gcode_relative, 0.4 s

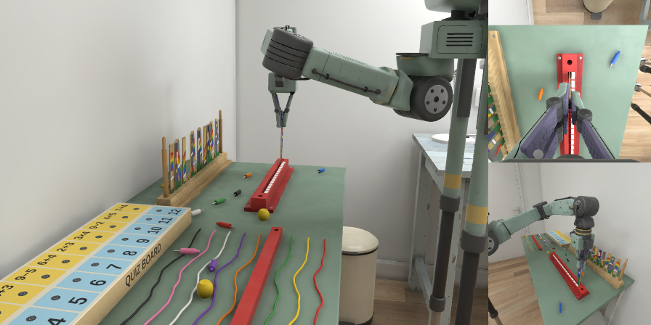R 595 -203 926, 1 0 -100, -100 0 -1, 2. Base. Camera 395 1236 1145, 21 -95 -23, -98 -22 0

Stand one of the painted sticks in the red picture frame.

G91 G1 X-2.6 Y0.0 Z-10.6 A-0.1 B-1.2 C0.0 S0.2
